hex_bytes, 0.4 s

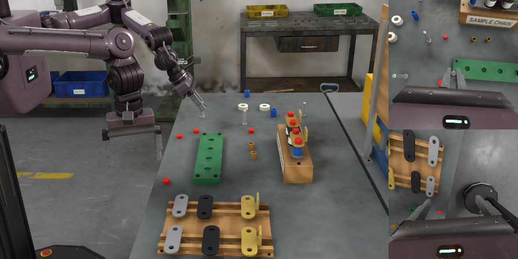R -169 503 953, 0 100 0, -98 0 -21, 110. L 6 560 1431, 57 82 -5, -9 0 -100, 11. Base. Camera 684, -2 41 91, 100 4 0

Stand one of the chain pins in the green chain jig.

804802801800800800000882CB48666FD7F0994FFF800800800
